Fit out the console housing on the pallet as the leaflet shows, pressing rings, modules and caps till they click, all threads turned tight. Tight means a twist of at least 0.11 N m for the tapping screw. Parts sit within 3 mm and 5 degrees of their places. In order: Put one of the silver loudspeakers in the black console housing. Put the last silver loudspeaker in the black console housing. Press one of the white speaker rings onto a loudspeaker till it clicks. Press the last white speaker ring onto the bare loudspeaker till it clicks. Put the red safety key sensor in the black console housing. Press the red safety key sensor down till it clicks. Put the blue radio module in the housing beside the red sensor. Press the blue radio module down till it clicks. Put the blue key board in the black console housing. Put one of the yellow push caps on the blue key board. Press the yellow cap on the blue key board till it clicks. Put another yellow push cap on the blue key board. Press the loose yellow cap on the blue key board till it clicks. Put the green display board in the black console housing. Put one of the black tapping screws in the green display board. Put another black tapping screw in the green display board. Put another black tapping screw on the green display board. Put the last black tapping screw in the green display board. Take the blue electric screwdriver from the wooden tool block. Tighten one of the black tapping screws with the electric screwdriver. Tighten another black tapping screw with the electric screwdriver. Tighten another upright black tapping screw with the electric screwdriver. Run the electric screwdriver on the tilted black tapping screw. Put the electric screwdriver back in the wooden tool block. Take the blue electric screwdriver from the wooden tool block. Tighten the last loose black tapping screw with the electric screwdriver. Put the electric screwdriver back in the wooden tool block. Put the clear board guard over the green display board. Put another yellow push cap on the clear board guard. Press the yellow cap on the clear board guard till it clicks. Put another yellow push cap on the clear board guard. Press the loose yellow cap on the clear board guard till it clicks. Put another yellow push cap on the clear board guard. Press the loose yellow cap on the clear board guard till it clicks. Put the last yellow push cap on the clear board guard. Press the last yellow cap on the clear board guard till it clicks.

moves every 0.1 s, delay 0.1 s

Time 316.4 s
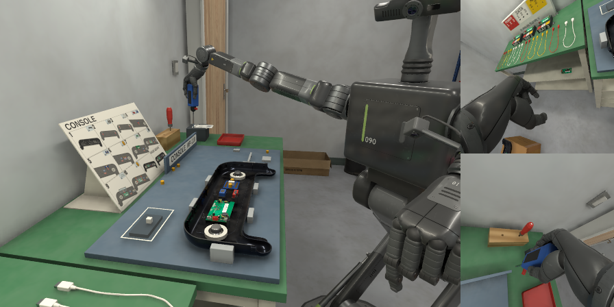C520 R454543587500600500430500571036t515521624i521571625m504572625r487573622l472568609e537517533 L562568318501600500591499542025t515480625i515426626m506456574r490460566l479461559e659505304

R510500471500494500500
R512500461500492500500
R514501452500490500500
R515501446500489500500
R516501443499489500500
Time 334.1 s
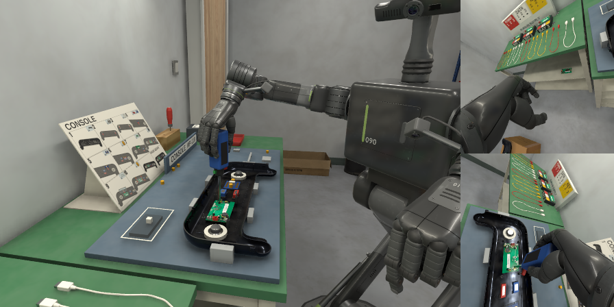C520 R497561425501600502434502425036t514520624i521571626m503572625r488571622l472568609e526526519 L562568318501600500591499542025t515480625i515426626m506456574r490460566l479461559e659505304

hold
R502493501500503500500
R504489501500507500500
R506489500500513500500
R508491500500516500500
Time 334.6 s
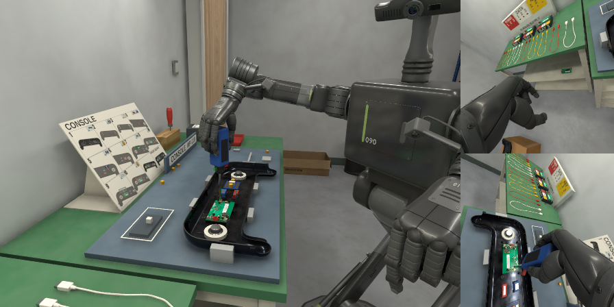C520 R497559425502600502429502430036t514520624i521571626m503572625r488572622l472568609e526525519 L562568318501600500591499542025t515480625i515426626m506456574r490460566l479461559e659505304

R509493500501518500500
R509493501501519500500
R509495500500519500500
R508497501500518500500t501540485m501490497r500490496
R507502500500513500500
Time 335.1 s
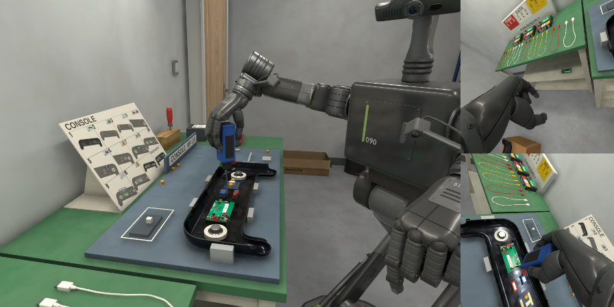C520 R502556425502600501411503455036t514520624i521571626m503572625r488572622l472568609e524521515 L563568318501600500591499542025t515480625i515426626m506456574r490460566l479461559e659505304

R504505501500509500500
R503504501r501491497
hold
hold
hold
hold
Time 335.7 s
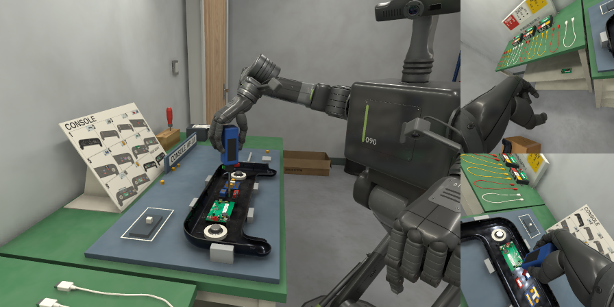C520 R503558425503600501406503465036t514520624i521571626m504572625r488572621l472568609e523521512 L563568318501600500591499542025t515480625i515426626m506456574r490460566l479461559e659505304

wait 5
R501501500
R501504499500500501500
R501504499
R501502500
R501501501
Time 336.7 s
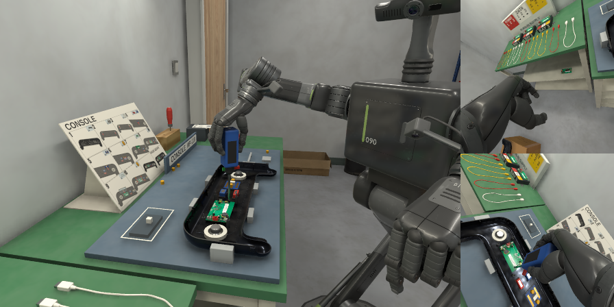C520 R503560425502600501406502465036t514520624i521571626m504572625r488572621l472568609e523521512 L563568318501600500591499542025t515480625i515426626m506456574r490460566l479461559e659505304

R501501501
hold
R500499501
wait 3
R501500501
R501503501t502540485i500478493r500491497
R501505501
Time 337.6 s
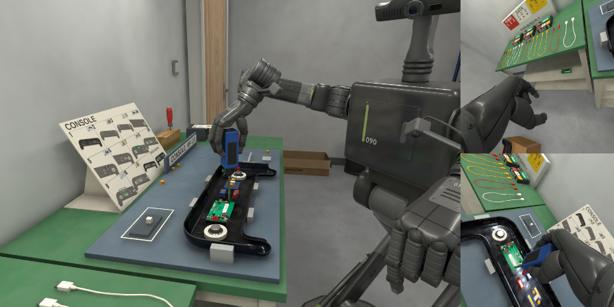C520 R503561425502600501406502465036t514520624i521571626m504572625r488572621l472568609e523522512 L563568318501600500591499542025t515480625i515426626m506456574r490460566l479461559e659505304

R500506502
R500506502
R500507502
hold
hold
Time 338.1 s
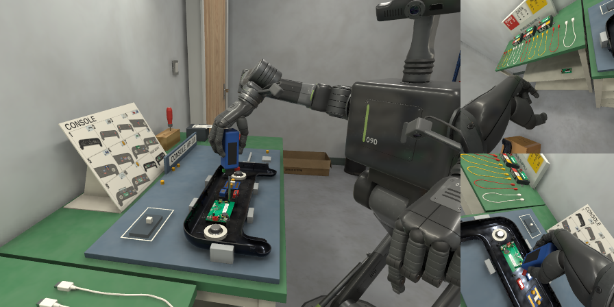C520 R503561425501600501406501465036t514520624i521571625m504572625r487572620l472568609e523522512 L563568318500600500591500542025t515480625i515426626m506456574r490460566l479461559e659505304

R500507502
Rt505541485i499479494r500491497
hold
hold
R499508502t510542485i499481495m500490498r500491497
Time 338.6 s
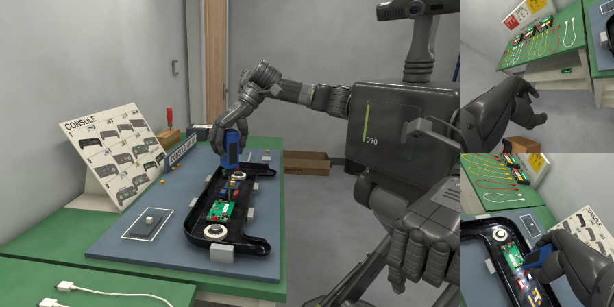C520 R504561424501600501407501464036t510520624i522569625m504572625r487574620l472568609e523522512 L563568318500600500591500542025t515480625i515426626m506456574r490460566l479461559e659505304

hold
hold
R499507502t512542484r500491498
R499507502500502499500
Rt513542484i498482494
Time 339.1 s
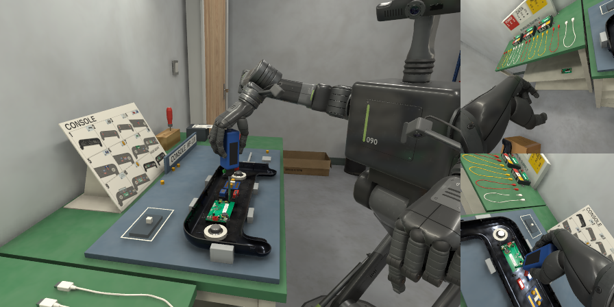C520 R504561424501600501407501464036t509519624i522568626m504572625r487575620l472568609e523523512 L563568318500600500591500542025t515480625i515426626m506456574r490460566l479461559e659505304

R499508502
Rt513542484
hold
hold
Rt513542484
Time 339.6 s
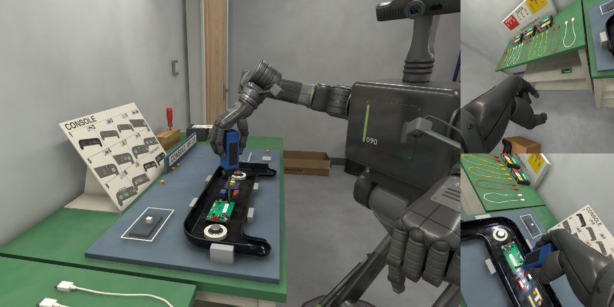C520 R504562425501600500407501465036t511520624i521569625m504572625r487574620l472568609e523523512 L563568318500600500591500542025t515480625i515426626m506456574r490460566l479461559e659505304

hold
Ri499478493m500490497r500492498
R500508501t507540485r500492498
hold
hold
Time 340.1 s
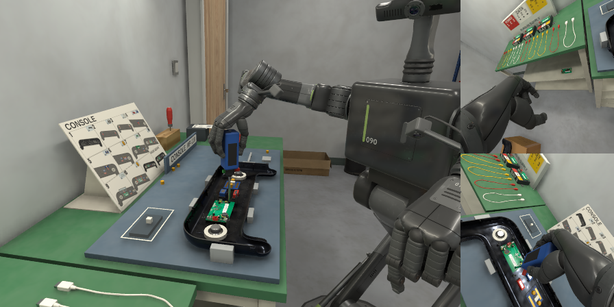C520 R503562425501600500406501465036t516520624i520571625m504572625r487572620l472568609e523523512 L563568318500600500591500542025t515480625i515426626m506456574r490460566l479461559e659505304

hold
hold
hold
hold
Rt504540485r501493498
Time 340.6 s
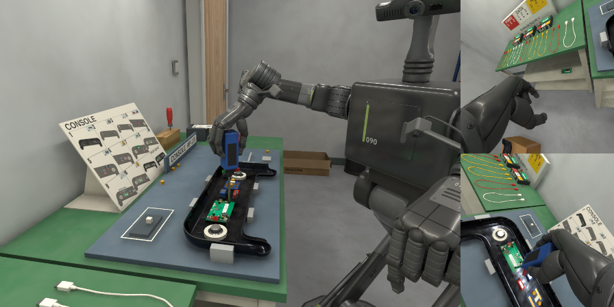C520 R503562425501600500406501465036t518521624i520571625m504571625r486570619l472568609e523523512 L563568318500600500591500542025t515480625i515426626m506456574r490460566l479461559e659505304

Rt500540485i500476493m500492498
Rt498539485
R501508502
hold
Rt498539485m501492498r501494499
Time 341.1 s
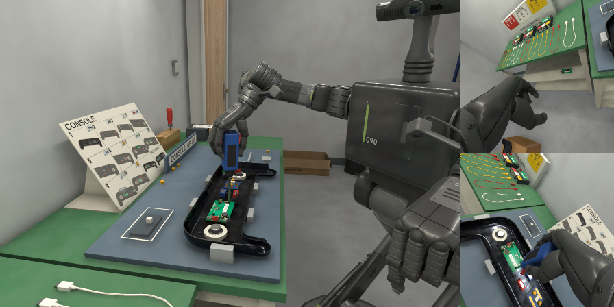C520 R503562424501600500406501466035t521521624i520572626m503571625r487569619l472568609e523523512 L563568318500600500591500542025t515480625i515426626m506456574r490460566l479461559e659505304

hold
Rt497539485
R500508502
hold
hold
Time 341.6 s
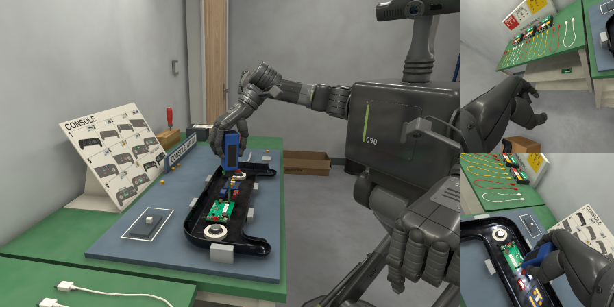C520 R503562424501600500406501466035t518521624i520572626m504571625r487570620l472568609e523523512 L563568318500600500591500542025t515480625i515426626m506456574r490460566l479461559e659505304

hold
R500508503t509541485i500481494r501490497
Rt519543486i500487496
Rt520543486
Rt521543485r500489497
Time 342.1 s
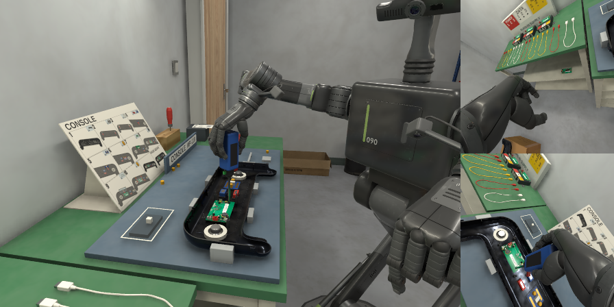C520 R504562424501600500407501464035t503519623i522566625m505572625r487577621l472568609e523523512 L563568318500600500591500542025t515480625i515426626m506456574r490460566l479461559e659505304

hold
Rt522543484
hold
Rt523544484i498486495
R499504502
R500500502501502499500
R500499502500496500500
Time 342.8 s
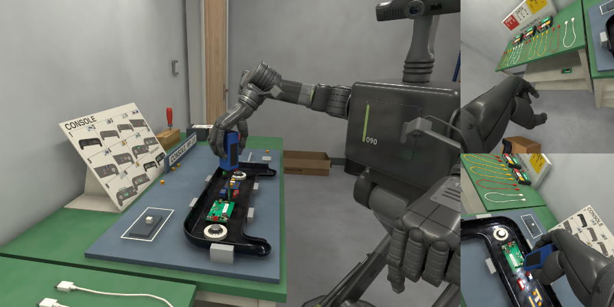C520 R504562424501600500407501463036t506519623i522567625m505573625r487576620l472568609e523523513 L563568318500600500591500542025t515480625i515426626m506456574r490460566l479461559e659505304

R500499502500490500500t523544483i498484495m498489497
R501499502500486500500
R501500501500485500500
R502500501500485500500t518543483i498480494
R502500501500485500500
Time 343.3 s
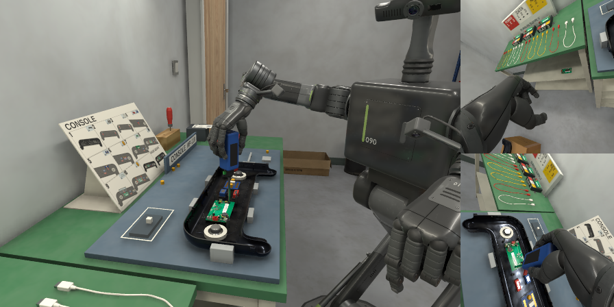C520 R504562425502600501416502445036t514520624i522570625m504573625r486573620l472568609e525525517 L563568318501600500591499542025t515480625i515426626m506456574r490460566l479461559e659505304

R502500501500485500500t512541484i499477493r501492498
R502500501500485500500
R502500501500484500500t506539484r501493498
R501499502500485500500
R501499502500490500500t500539485i499474492m500492498r501495499
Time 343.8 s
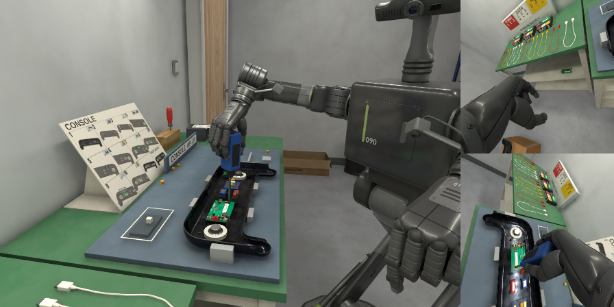C520 R504562425501600501436502424035t525522624i521572626m503571625r486568619l472568609e527527521 L563568318501600500591499542025t515480625i515426626m506456574r490460566l479461559e659505304

R501499501500498500500t497538485r501496499
R500499500500508500500t495538485r501496499
R500499500500514500500
R500499500500511500500t494539485m501493498r501495499
hold
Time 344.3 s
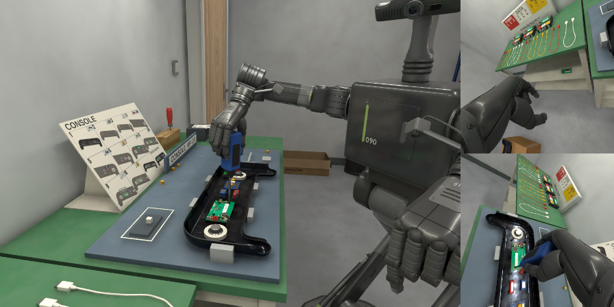C520 R504562425501600501435501424034t524522624i521572626m503570625r487567619l472568609e527527521 L563568318501600500591499542025t515480625i515426626m506456574r490460566l479461559e659505304

hold
R500500501500501499500t496539485i499475492m500491497r501493498
hold
hold
R500497500t496539484m501491497
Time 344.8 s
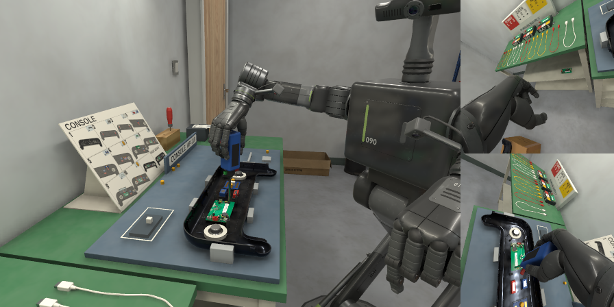C520 R504562425501600501432501427035t521521625i520572626m503571625r487569620l472568609e526527521 L563568318501600500591499542025t515480625i515426626m506456574r490460566l479461559e659505304

R500494501
R501494500t495539484e501493501
R501494500e501493501
Re500498500
hold
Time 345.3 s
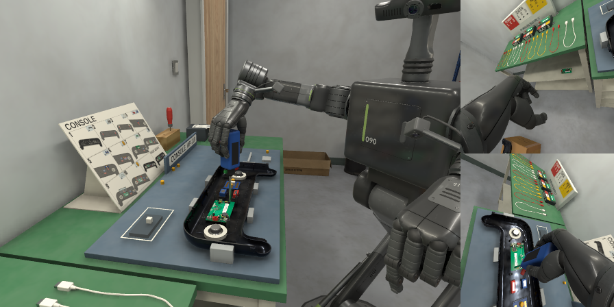C520 R504561425502600501432502427036t518521625i520571625m504571625r487570620l472568609e527525521 L562568318501600500591499542025t515480625i515426626m506456574r490460566l479461559e659505304

R500498501
Rt497540485i500477493
hold
hold
R499493496500503500500
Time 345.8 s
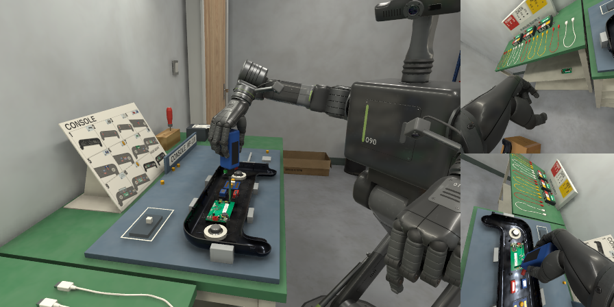C520 R504561425502600501432502427036t516521625i520571625m504571625r487571620l472568609e527526521 L562568318501600500591499542025t515480625i515426626m506456574r490460566l479461559e659505304

R495489491500506500500
R491488484500511501500
R487492479501515501500
R486494475500518500500
R485494474500519500500t498540484r502491497
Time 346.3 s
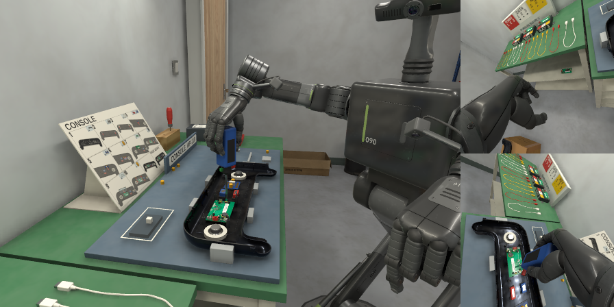C520 R501558420501600501422502437036t515520625i520571625m504571625r487571620l472568609e523523513 L563568318501600500591499542025t515480625i515426626m506456574r490460566l479461559e659505304

R485493475500518500500
R486494476500517501500
R490500483500513501500
R495506490500508501500i500479494r501491498
R498506497
